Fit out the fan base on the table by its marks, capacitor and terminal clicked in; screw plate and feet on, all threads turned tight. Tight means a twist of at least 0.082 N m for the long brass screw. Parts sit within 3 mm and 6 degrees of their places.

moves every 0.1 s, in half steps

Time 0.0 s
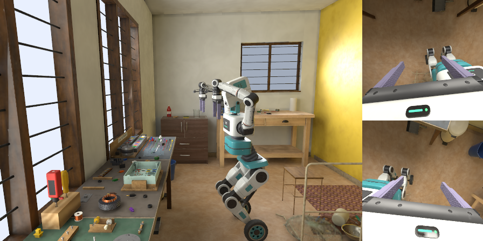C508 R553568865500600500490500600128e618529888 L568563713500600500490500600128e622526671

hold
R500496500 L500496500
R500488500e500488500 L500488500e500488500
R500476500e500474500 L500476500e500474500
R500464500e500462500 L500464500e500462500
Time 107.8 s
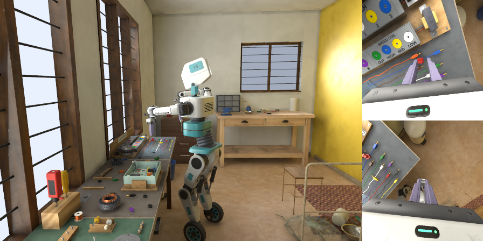C508 R498592877500600500584500555012e568520903 L423625845500600500536500593032e439555772

hold
L500502500
L500502500500498500500
hold
hold
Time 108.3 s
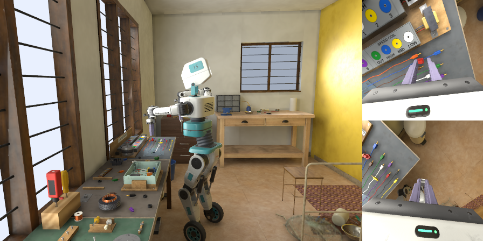C508 R498592878500600500584500555012e568520903 L423626845500600500535500594032e439556772

L501504496500502500500
L504510493
L507520488500504500500
L506528486500504500500
L505536488500504500500e494512487
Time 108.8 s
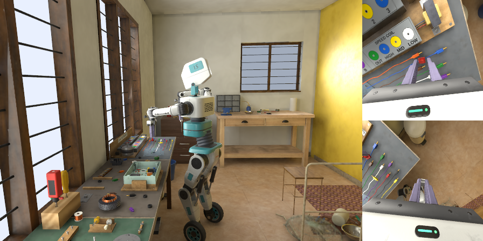C508 R498592877500600500584500555012e568520903 L424631843500600500538500593032e437558769

L503536491500502500468
L501522498
L502510499
hold
L500500500
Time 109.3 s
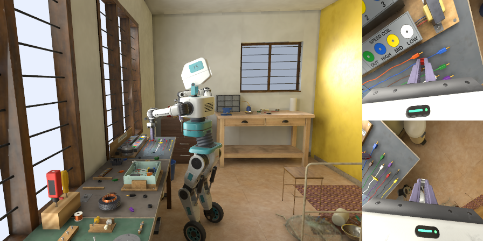C508 R498592878500600500584500555012e568520903 L425635842500600500538500592013e437560768

hold
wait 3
L500490500
L501478496
L502464479
L502454460
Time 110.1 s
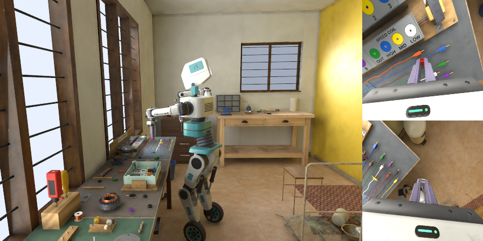C508 R498592878500600500584500555012e568520903 L425629839499600500538500592013e435558765

L502450437
L504450417
L505452406e466474410
L506454404
L506452404
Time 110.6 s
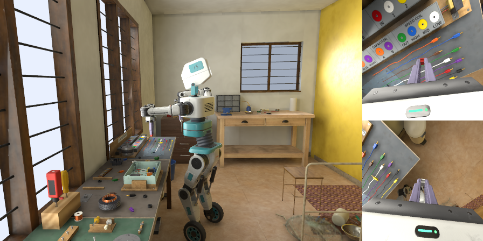C508 R498592878500600500584500555012e568520903 L426616816499600501538499592013e426552743

L508452403
L506452404
L506454404
L506454404
L506452404
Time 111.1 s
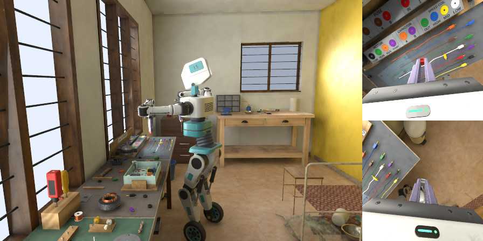C508 R498592878500600500584500555012e568520903 L428603790499600501538499592013e425548718

L507454406e518476415
L507456412
L504462424
L503470436
L503478455
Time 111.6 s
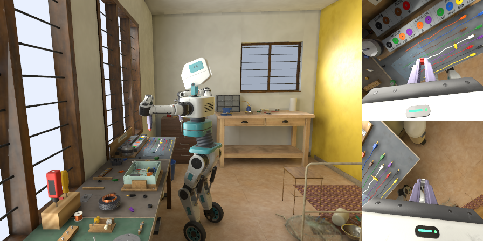C508 R498592877500600500584500555012e568520903 L429593769500600501538500592013e431543697

L501486475
L501494489
hold
hold
hold
B499500498
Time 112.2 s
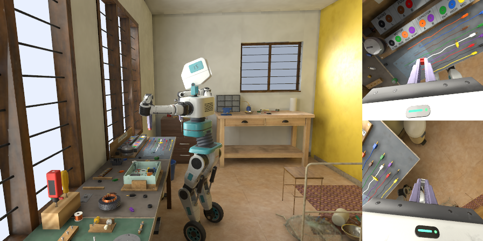C508 R498592878500600500584500555012e568520903 L429592767500600500538500592013e432543694

B496500493
B492500485
B487500476
B482501468
R502500501 B478501461
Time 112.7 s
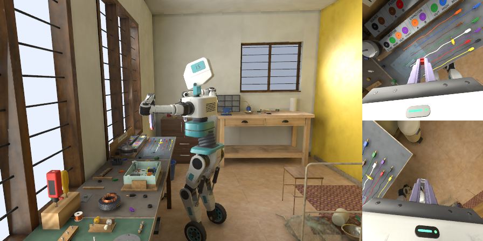C508 R512592877500600500588500548012e581520898 L435592773500600500546500589013e431543699

L500498500 B475501455
R502500499 B472501448
R502500499 L501500502 B469502442
B466502436
R502498499 B463502431
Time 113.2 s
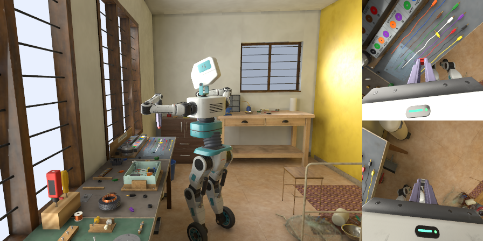C508 R549592872500600500596500528012e619520878 L451592787500600500564500577013e431543714

B460502427
B458503424
B457504421
L500500500 B456504418
B455503417
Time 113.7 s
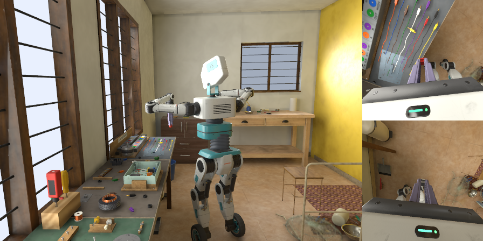C508 R596592851500600500600500498012e664520837 L477592799500600500584500555013e437543735

B455503417
B456503418
B456504419
L498500501500502500500 B457503421
B459503424
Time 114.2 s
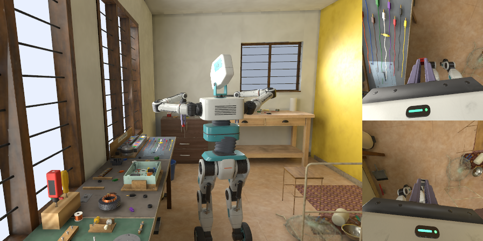C508 R636592816500600500595500468012e697520782 L506592802500600500597500526013e449543754

B461503427
B463503431
B465502436
B468501442
L500500500 B472501448
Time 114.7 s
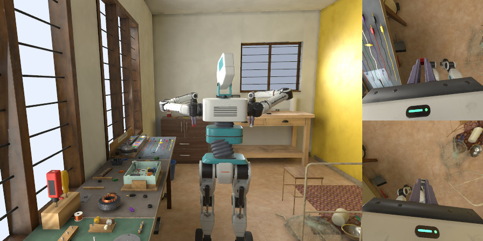C508 R658592781500600500584500446012e710520730 L530591799500600500600500502013e463543766

B476501454
L498500501 B479501461
R499500502 L498500501 B483501469
B488500477
L498502501 B492500485
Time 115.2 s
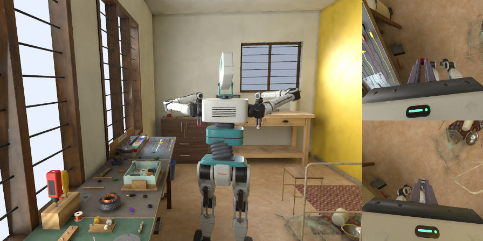C508 R666592761500600500577500436012e711520702 L541591795500600500599500489013e472543771

R499502502 L498502501500498500500 B496500493
B496500501
B492500508
B484500515
B476499523
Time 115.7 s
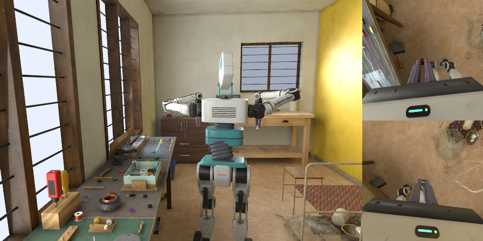C508 R663592759500600500578500438012e709520700 L536592789500600500600500493013e469543766

R498498499 B468499530
B461499536
L498500499 B455499542
B450498548
B445497553
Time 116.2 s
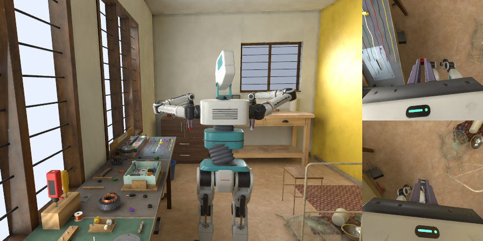C508 R646592748500600500587500451012e702520697 L516592758500600500600500508013e454543727

B440496557
B436496561
L499498498 B433496564
B431496566
R500500500 B430496567
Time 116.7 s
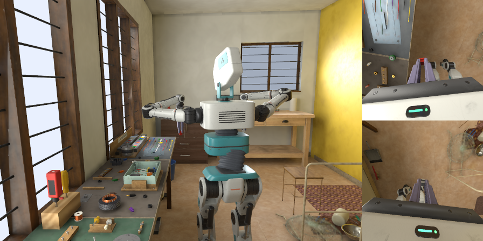C508 R624592726500600500596500473012e690520691 L495592705500600500595500532013e443543662

R500500500 B429496568
B429495568
B430495567
B432496565
B435497562
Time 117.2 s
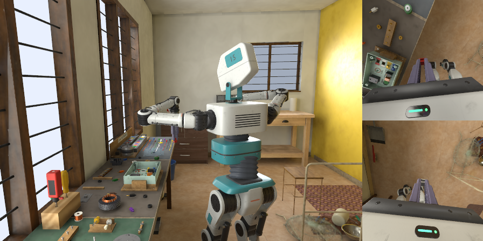C508 R607592699500600500600500498012e680520681 L488592646500600500584500554013e448543591

B439497558
B443497554
B448497550
B454498545
B460499539
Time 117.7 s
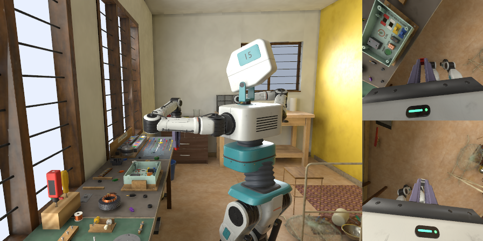C508 R599592675500600500599500517012e674520672 L493591601500600500572500570013e465543537

B466499532
R501500502 L501500502 B473499525
L501500504 B481500518
R501502502 B489500511
R501502502 B496500505
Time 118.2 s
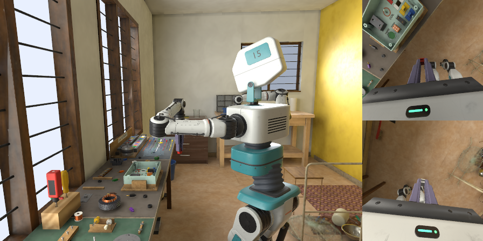C508 R598592666500600500597500524012e673520667 L497591584500600500567500575013e475543515

B504500507
B512500516
B521500528
R496500501 B528501538
R496500501 L498502501 B535502548
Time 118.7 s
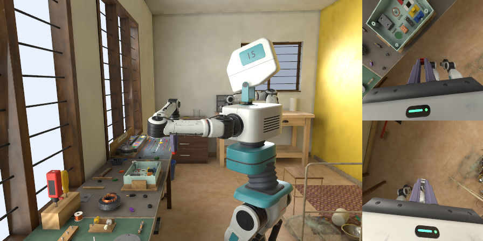C508 R580592672500600500594500533012e658520678 L488591581500600500559500581013e473543511

B541502557
B546503564
L499500498 B550503570
R498500499 L499500498 B553504574
B556504577
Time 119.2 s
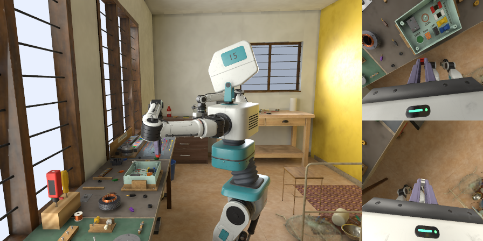C508 R531592680500600500583500556012e607520704 L465591568500600500537500593013e469543497

B557504578
B556504578
B555504577
L501500498 B553504573
B549503568
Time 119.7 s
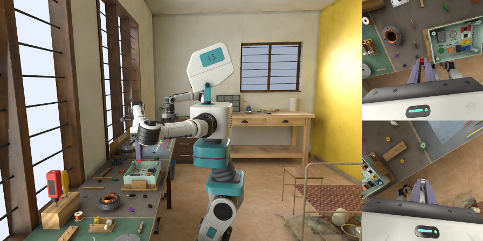C508 R480592674500600500565500576012e540520718 L445592549500600500511500599013e468543480

B544503561
B538502554
B532502545
B525501535
R502500501 L501500502 B518500524
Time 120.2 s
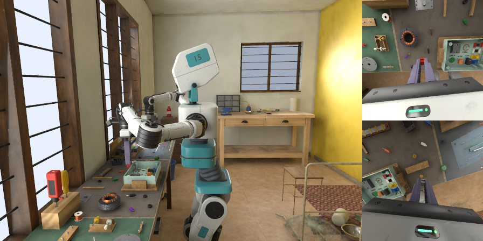C508 R443592661500600500549500587012e496520716 L434592531500600500491500600013e471543468

B510500513
R503500503 L501498502
hold
hold
hold
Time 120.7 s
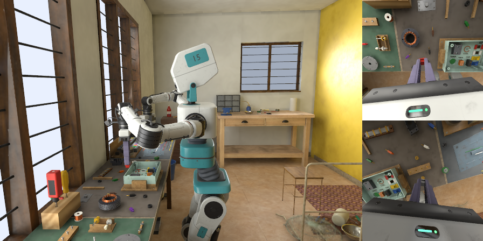C508 R441592660500600500547500588012e491520716 L434592530500600500490500599013e471543468

hold
hold
hold
R500506487500496500500
R497512470500492500500
R496522447500486500500
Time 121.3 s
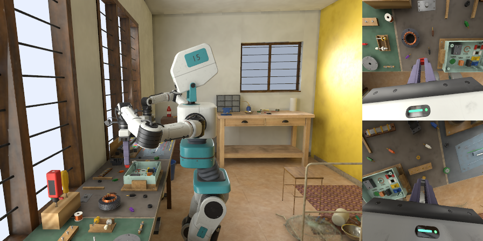C508 R441593657500600500545500589012e489519714 L434591530500600500490500599013e471543468

R496528426500480500500
R495534414498476501500e436484447
R495536408498476501500
R494538406498476501500
R494538406498474501500
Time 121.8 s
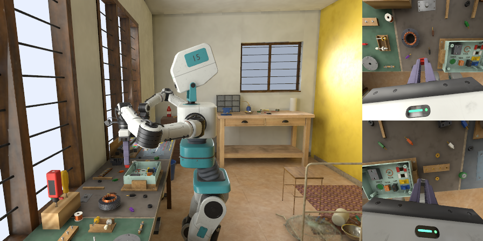C508 R440602634500600501525499597012e471516699 L434592530500600500490500599013e471543468

R493536410498476501500
R495534416498478501500e449506428
R495530428498482501500
R496526445498484501500
R497522463498490501500
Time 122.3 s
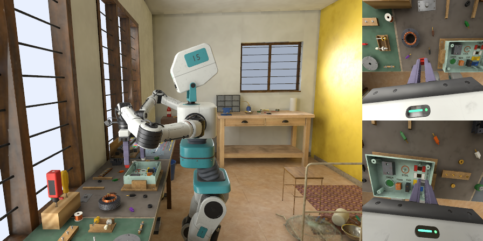C508 R438611613501600500506500600012e458519681 L434592530500600500490500599013e471543468

R500518479501494502500
R501514491
R499510498
hold
hold
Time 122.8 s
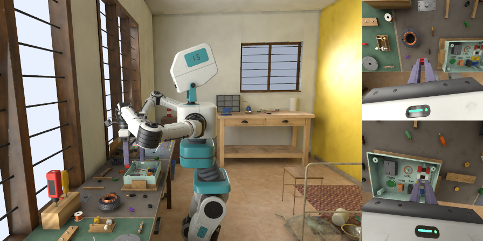C508 R438615610500600500503500600012e456521678 L434592530500600500490500599013e471543467

R500500500
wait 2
R500506500
R502514501499500498500
R502526501
R500534500
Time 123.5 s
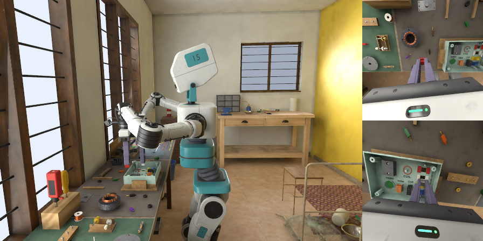C508 R439619610501600500503500600012e455522678 L434592530500600500490500599013e471543467

R500538500
R500538500e494512494
R500530500498500501500
R500520500
R500514500
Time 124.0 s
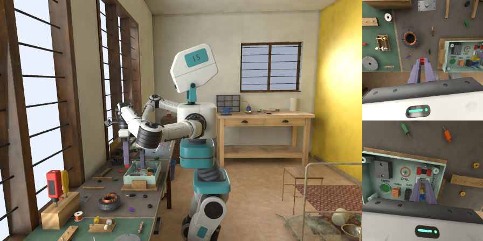C508 R439627610501600499503501600012e453526677 L434592530500600500490500599013e471543468

R500514500
R500512500
R500512500
R500508500
R500504500
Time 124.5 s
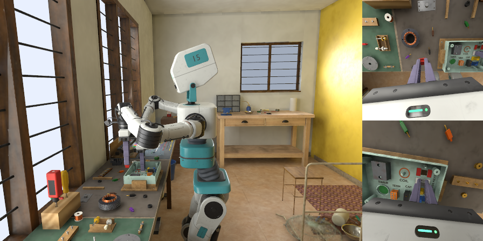C508 R438630610500600499503501600012e452528676 L434592530500600500490500599013e471543468

R500502500
hold
hold
R500500500500500500510
R500500500500500500508
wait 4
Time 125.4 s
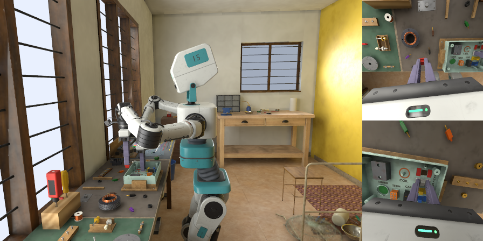C508 R438630610500600499503501600020e452528676 L434592530500600500490500599013e471543468

R500496500 L500502508
R500484500 L499506523
R501468502 L498512547500502500500
R501450502 L496518575500504500500
R502444512500502500535 L495522594500506500500
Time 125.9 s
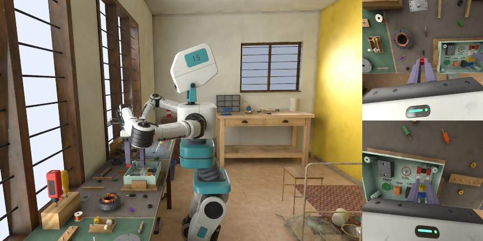C508 R439621611500600499503501600020e454525678 L433595542500600499492501600013e463544474

R504450532500504500500 L496524602
R509464556500506500500e535476552 L497526606502504501500e440502577
R513480582500508500500e547484571 L497526606502506501500e444502582
R516490600500508500500e557498585 L495526606502506501500e450504589
R516496608501508498500e565506589 L495526606500506500500
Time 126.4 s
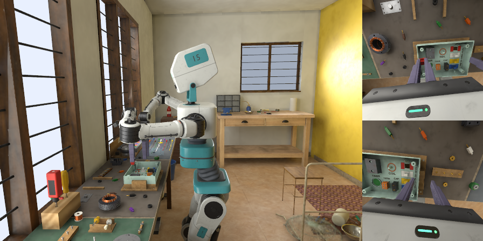C508 R442614631500600499509501600055e465520695 L432602571500600500497501600013e447545496

R516498608501510498500 L495526606
R514498607502510499500 L495526606502504501500
R516500608502510499500 L496526604502506501500
R516502608502510499500e592544574 L495524600502506501500
R516506608502510499500 L495522592502504501500
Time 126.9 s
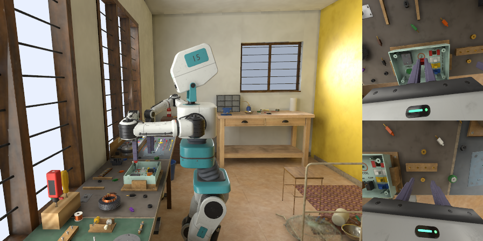C508 R446614660500600499519501598055e488528717 L430609599500600500501500600013e439548523

R516514606502510499500 L497520578502504501500
R515520602502510499500e583556537 L497520559
R514526600502508499500e580554530 L497518539500502500500
R514528592502508499500e568540519 L498516520
R511526576502508499500e554528513 L500512506
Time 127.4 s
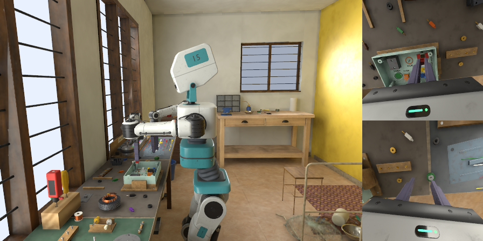C508 R450621687501600499527501596055e511542727 L430614611500600499503501600013e439550537

R507524558502506501500 L500510500
R505522538
R502518520502502499500 L500502500
R500514508
R501508502
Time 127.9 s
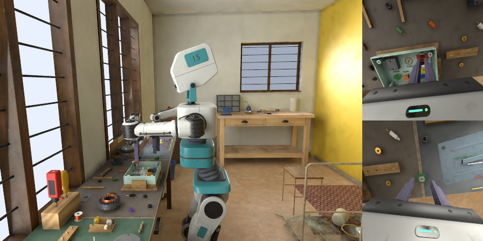C508 R451626694501600500529500596055e516545728 L430615611500600500503500600013e439551537

R500504500
R499502498
hold
hold
hold
R500506500 L500506500
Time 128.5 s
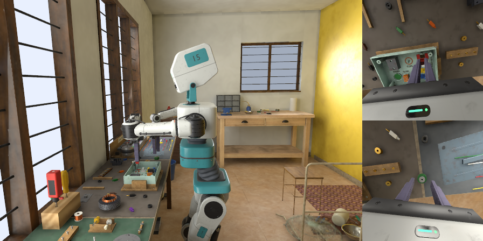C508 R451626694501600500529500596055e516545728 L430615611500600500503500600013e439551537

R499514498 L500514500
R499528496 L501526498
R499538496499498502500 L501536498
R498540499 L500540500
R500538500500500500460 L500538500
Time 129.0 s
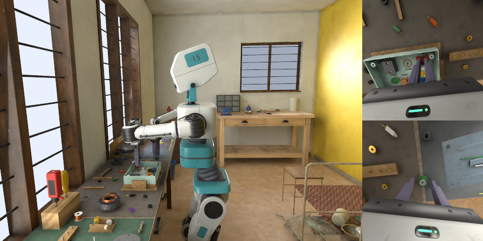C508 R450635693500600500528500596055e514546728 L430623611500600500503500600013e439555536

R500526500500500500460 L500528500
R500510500500500500460 L500520500
L500516500
L500514500e500500500
R498500499500500500460 L500512500
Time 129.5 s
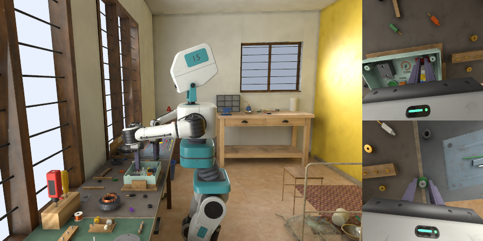C508 R450637693500600500529500596036e513546728 L430628611500600500503500600013e440557536

R498500501500500500463 L500510500
R500500500 L500508500
L500506500
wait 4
L500504500500500500510
L500504500500500500508
hold
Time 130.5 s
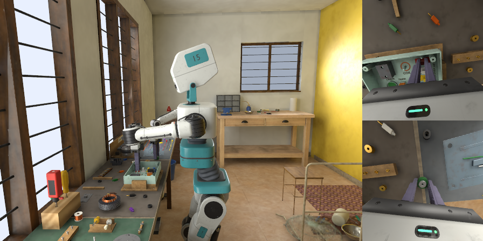C508 R450637693500600500529500596035e513546727 L430629611500600500503500600013e440558536

hold
hold
hold
R500494500 L500494500
R499484498 L500484500
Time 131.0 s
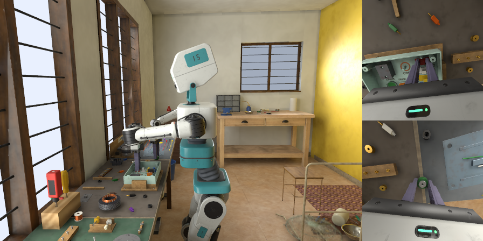C508 R450636693500600500529500596035e513546728 L430629611500600500503500600021e440558536

R500470487 L500468500
R501458470500498500500 L499450498
R500452446500496500500 L496444489500498500531
R499452423500494500500 L489450472501498502500
R499454408500494500500 L482462449501498502500
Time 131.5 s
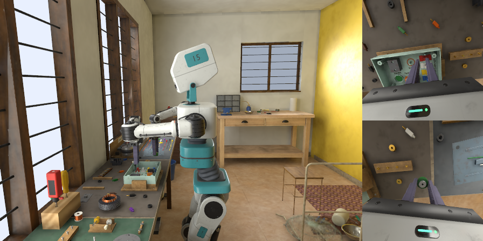C508 R450625680500600500525500597035e509543727 L429617606499600500502500600021e439552533

R499454402500494500500 L475478424501496502500e500482431
R499456400500494500500 L468490407499494504500
R501460399498492499500 L466494402499494504500
R500468398498492499500 L465494400499494504500
R501478395498494501500e412464445 L465496398499494504500
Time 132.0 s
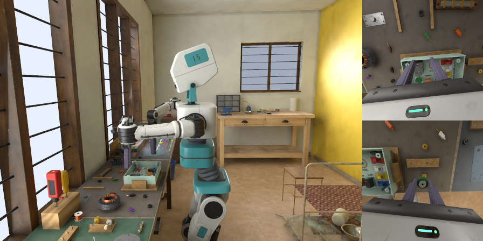C508 R450614652500600500519500598035e488535719 L420614581495600500497499600052e441550510

R501488393500494500500 L465498398499494504500
R498496392498494501500 L465498398499494504500
R498500392498494499500 L465500400497494505500e535490424
R500500391498492501500e423484411 L465500400497492505500
R500498391498492501500e431480404 L465498398499492504500
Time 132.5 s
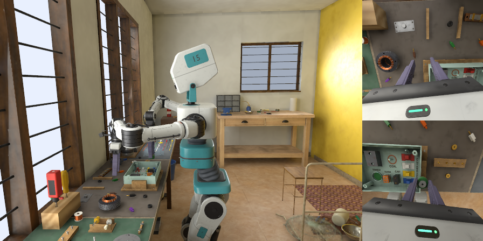C508 R450613623500600501513499599035e464529697 L410613553490600500491500600052e451548489

R500500389498494501500 L465500398499494504500
R500502389498494501500 L465504398497494505500
R498500392498492501500 L465502398497494505500
R499498394498492501500 L465506398500494506500
R500500398498494501500 L465512400500494506500
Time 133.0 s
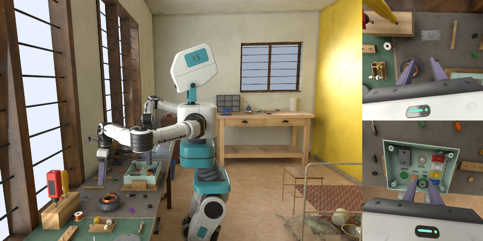C508 R450613593500600500507500600035e450528669 L401615525486599499485499599052e462549474

R500500406498494501500e485502409 L465516400497494505500
R500502418e491502423 L466520402497494505500
R498504438498496501500e495506443 L466520404497492505500
R498510461 L467520406497494505500
R500512479 L470520415499494504500
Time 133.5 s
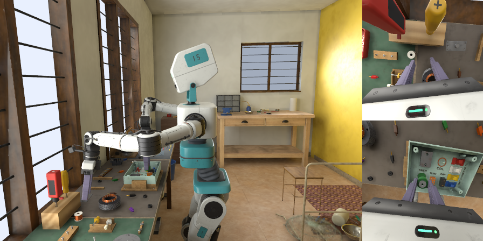C508 R450615576500600500503500600035e448529649 L392620499482598496480500598052e470551468

R500512492 L474518428499496504500
R500508500 L481514445499496504500
R499504502 L487516464
L492514481
L496512495
